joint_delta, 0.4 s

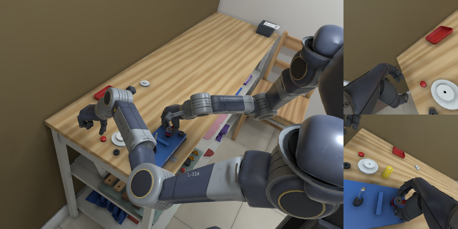R joints 52 28 -95 104 -8 -92 76, 445 -157 81, 0 0 -100, 85 -52 0, 34, tips 15 23 124, 23 71 126, 6 71 125, -10 40 66, -22 39 59. L joints 4 56 -59 51 23 -58 40, 663 22 105, 0 0 -100, -100 9 0, 39, tips 15 -20 124, 24 -73 125, 6 -74 125, -10 -40 66, -22 -39 59. Torso joints 663. Base. Camera 212 556 820, 24 -71 -66, -89 -43 15

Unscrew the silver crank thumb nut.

R542490452510466526519490t500505500i500494500m500495500r500500500l500500500 L500500500501500500500499t500500500i500500500m500500500r500500499l501500499 B500500500
